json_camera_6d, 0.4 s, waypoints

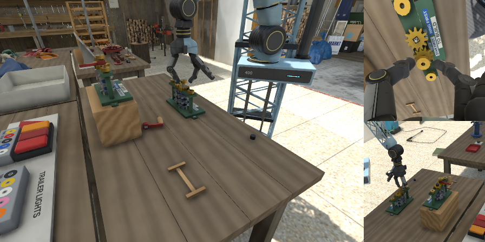R 11 -194 850, 2 85 52, 99 -7 8, 37, tips 0 -32 176, 30 124 157, 0 29 178, -30 122 159. Base. Camera 436, -2 -85 -52
{"arm": {"position": [0.011, -0.194, 0.850], "rotation": [-0.105, -0.517, 0.850, 0.994, -0.074, 0.078], "gripper": 0.037, "thumb": [0.000, -0.032, 0.176], "index": [0.030, 0.124, 0.157], "middle": [0.000, 0.029, 0.178], "ring": [-0.030, 0.122, 0.159]}, "base": [0.000, 0.000, 0.000]}

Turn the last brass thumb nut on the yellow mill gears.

{"arm": {"position": [0.011, -0.194, 0.849], "rotation": [-0.127, -0.515, 0.847, 0.992, -0.085, 0.097], "gripper": 0.035, "thumb": [0.000, -0.030, 0.176], "index": [0.030, 0.124, 0.157], "middle": [0.000, 0.027, 0.178], "ring": [-0.030, 0.125, 0.156]}, "base": [0.000, 0.000, 0.000]}
